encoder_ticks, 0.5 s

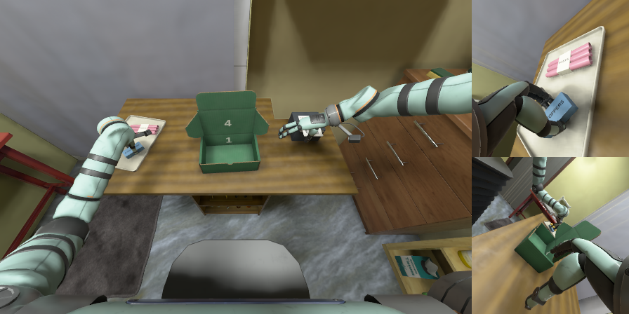R joints 109 70 -129 96 -3 45 50, 501 -201 894, 9 26 -96, 2 97 26, 81, tips 13 -10 103, 18 89 104, 3 89 105. L joints 28 38 -5 93 41 -109 88, 535 428 783, -7 7 -99, -71 -71 0, 32, tips 13 -16 104, 18 -60 105, 3 -61 105. Torso joints 210. Base. Head 0 48. Camera 156 0 1318, 53 0 -85, 0 -100 0
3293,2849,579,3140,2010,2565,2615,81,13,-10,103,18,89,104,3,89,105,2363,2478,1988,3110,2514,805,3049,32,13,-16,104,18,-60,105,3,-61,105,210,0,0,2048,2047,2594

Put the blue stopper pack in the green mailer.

3295,2850,578,3141,2009,2565,2616,81,13,-11,104,18,89,104,4,90,105,2355,2442,2027,3292,2625,596,3080,17,14,-23,103,18,-56,104,4,-58,104,210,0,0,2048,2048,2594
